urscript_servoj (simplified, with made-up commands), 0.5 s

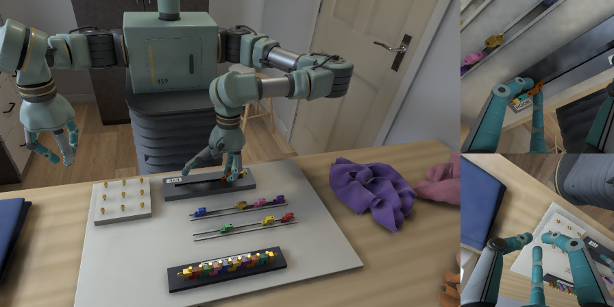R joints 103 57 -82 116 -123 131 104, 417 -286 165, 0 0 -100, 1 100 0, 18, tips 0 -17 146, 14 9 146, -14 9 146. L joints 94 30 -93 123 -128 105 -33, 422 90 49, 13 -2 -99, -5 -100 1, 78, tips 0 111 126, 15 -7 147, -12 -5 147. Torso joints 250. Base. Camera 987 -84 584, -75 24 -62, 26 96 6
right: servoj([1.7976, 0.9909, -1.4288, 2.0197, -2.1386, 2.2794, 1.8208])
right: rq_move(223)
right: set_thumb([0.000, -0.017, 0.146])
right: set_index([0.014, 0.009, 0.146])
right: set_middle([-0.014, 0.009, 0.146])
left: servoj([1.6391, 0.5281, -1.6186, 2.1474, -2.2378, 1.8287, -0.5766])
left: rq_move(115)
left: set_thumb([0.000, 0.111, 0.126])
left: set_index([0.015, -0.007, 0.147])
left: set_middle([-0.012, -0.005, 0.147])
set_torso([0.250])
set_base([0.000, 0.000, 0.0000])

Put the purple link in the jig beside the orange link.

right: rq_move(222)
right: set_thumb([0.000, -0.018, 0.146])
right: set_index([0.015, 0.009, 0.146])
right: set_middle([-0.015, 0.009, 0.146])
left: servoj([1.6397, 0.5277, -1.6191, 2.1483, -2.2385, 1.8290, -0.5755])
left: rq_move(101)
left: set_thumb([0.000, 0.113, 0.125])
left: set_index([0.018, -0.010, 0.146])
left: set_middle([-0.018, -0.010, 0.147])
set_base([0.000, 0.000, 0.0002])
